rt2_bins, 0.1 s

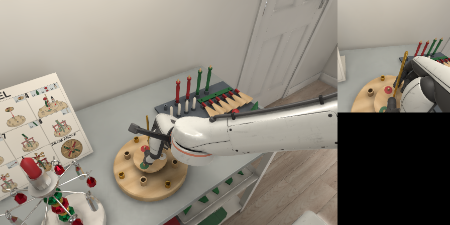R 569 241 98, 27 33 -90, 77 -64 0, 14, tips 24 41 155, 24 92 157, 9 62 105, -14 57 94, -30 55 84. Base. Camera 188 417 644, 61 -40 -68, -55 -84 1

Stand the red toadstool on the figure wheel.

0 128 128 128 128 128 128 230 128 128 128 128 128 128 128 128 128 128 128 128 128 128 128 128 128 128
